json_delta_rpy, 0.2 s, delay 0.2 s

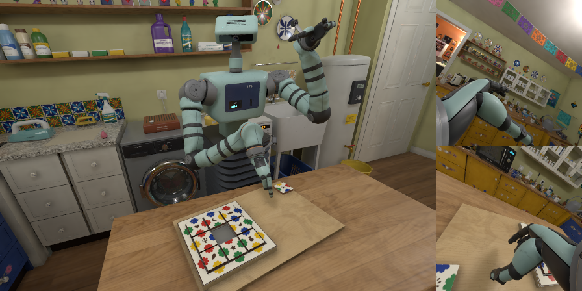R 480 -118 74, 12 24 -96, 89 -46 -1, 40, tips 13 3 104, 13 75 105, 6 36 62. L 452 3 548, 32 -94 -10, -91 -28 -30, 81, tips 13 10 103, 18 -89 104, 3 -89 105. Camera 941 -482 487, -85 34 -40, 39 92 -5

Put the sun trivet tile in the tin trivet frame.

{"right": {"position": {"x": -11.3, "y": 26.0, "z": -6.2}, "rotation": {"roll": 2.6, "pitch": -1.2, "yaw": 10.0}}}
